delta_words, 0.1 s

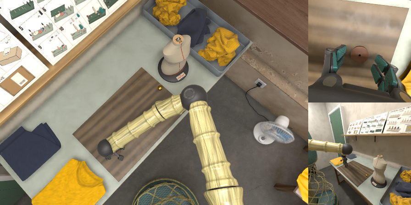R -234 1400 90, 1 100 1, -81 1 -58, 80. Base. Camera 1452, -1 97 26, 100 1 0

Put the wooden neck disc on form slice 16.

R down 18 tipaway 0 B500500500
